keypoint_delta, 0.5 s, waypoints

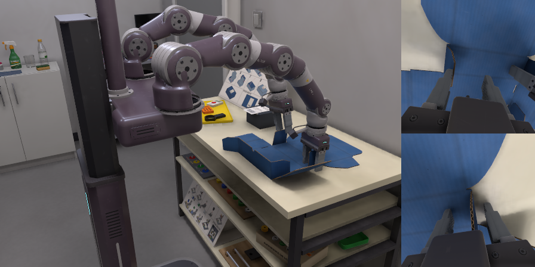R 382 621 1131, 0 100 2, 39 2 -92, 55. L 310 546 1295, 16 98 -13, 38 -18 -91, 54. Base. Camera 635, -2 39 92, 100 4 0

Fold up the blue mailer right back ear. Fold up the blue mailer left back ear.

R501508502500501492496499500 L495555489532472468536500472 B500500501
